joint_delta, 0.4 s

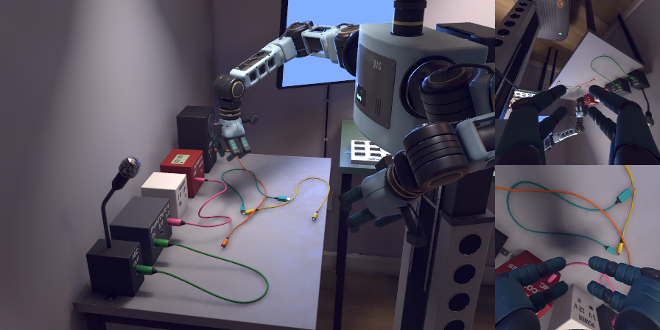R joints 75 82 -95 116 78 -72 -76, 386 -354 122, 1 0 -100, -38 92 0, 25, tips 19 -21 109, 19 21 109, -19 20 109, -19 -20 109. L joints 66 132 -76 136 -39 69 2, 248 312 295, 11 -66 -74, 99 17 0, 31, tips 19 24 131, 19 -23 131, -19 -23 131, -19 24 131. Torso joints 750. Base. Camera 556 1006 717, -14 -90 -41, -99 17 -2

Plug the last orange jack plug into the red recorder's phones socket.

R524277485488478459461501t500499500i500500500m500500500r500500501 L500500499499500500499499t500500500i500499500m500499500r500501500 B500500500
